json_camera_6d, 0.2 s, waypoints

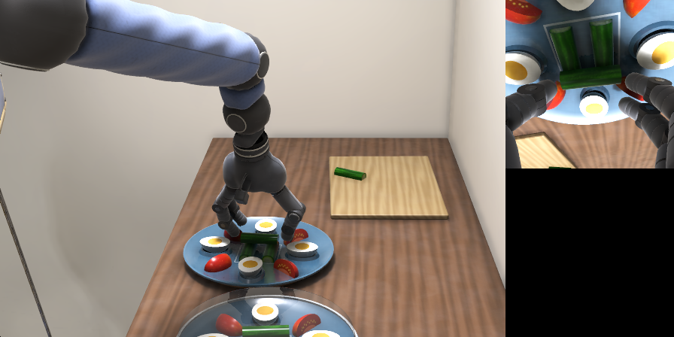R 16 105 1467, 10 75 65, -93 -15 32, 76, tips 0 -50 176, 15 49 178, -15 48 178. Base. Camera 1529, -3 -93 -36
{"arm": {"position": [0.016, 0.105, 1.467], "rotation": [-0.342, 0.637, -0.690, -0.935, -0.154, 0.321], "gripper": 0.076, "thumb": [0.000, -0.050, 0.176], "index": [0.015, 0.049, 0.178], "middle": [-0.015, 0.048, 0.178]}, "base": [0.000, 0.000, 0.000]}

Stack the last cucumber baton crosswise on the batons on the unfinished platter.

{"arm": {"position": [0.016, 0.096, 1.463], "rotation": [-0.342, 0.638, -0.690, -0.935, -0.154, 0.321], "gripper": 0.077, "thumb": [0.000, -0.050, 0.176], "index": [0.015, 0.049, 0.178], "middle": [-0.015, 0.048, 0.178]}, "base": [0.000, 0.000, 0.000]}
